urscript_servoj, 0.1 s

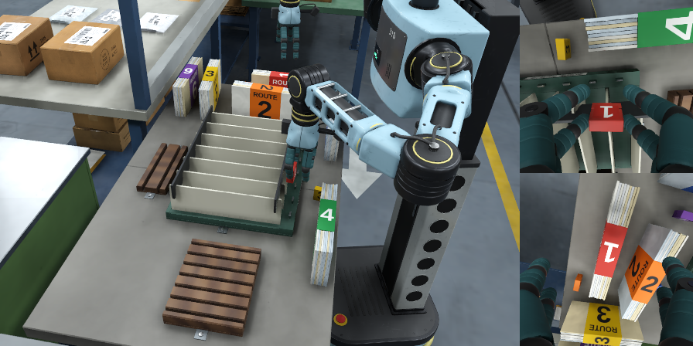R joints 80 99 -71 137 98 -95 -51, 312 -344 182, 0 0 -100, 0 100 0, 112, tips 19 -66 131, 19 66 131, -19 66 131, -19 -66 131. L joints 72 68 -73 134 -94 95 135, 351 216 132, 0 -1 -100, 35 94 -1, 33, tips 19 25 131, 19 -24 131, -19 -25 131, -19 25 131. Torso joints 736. Base. Camera 533 1074 811, -8 -78 -62, -100 8 2
servoj([1.4034, 1.7232, -1.2455, 2.3886, 1.7053, -1.6613, -0.8954]) # right
rq_move(0) # right
set_thumb([0.019, -0.066, 0.131]) # right
set_index([0.019, 0.066, 0.131]) # right
set_middle([-0.019, 0.066, 0.131]) # right
set_ring([-0.019, -0.066, 0.131]) # right
servoj([1.2638, 1.1862, -1.2753, 2.3390, -1.6433, 1.6494, 2.3497]) # left
rq_move(180) # left
set_thumb([0.019, 0.025, 0.131]) # left
set_index([0.019, -0.024, 0.131]) # left
set_middle([-0.019, -0.025, 0.131]) # left
set_ring([-0.019, 0.025, 0.131]) # left
set_torso([0.736])
set_base([0.000, 0.000, 0.0000])

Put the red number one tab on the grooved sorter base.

servoj([1.4032, 1.7215, -1.2454, 2.3880, 1.7042, -1.6624, -0.8943]) # right
servoj([1.1901, 1.2704, -1.3137, 2.3269, -1.7254, 1.5694, 2.3463]) # left
set_middle([-0.019, -0.018, 0.130]) # left
set_ring([-0.019, 0.018, 0.129]) # left
set_base([0.000, 0.000, 0.0004])
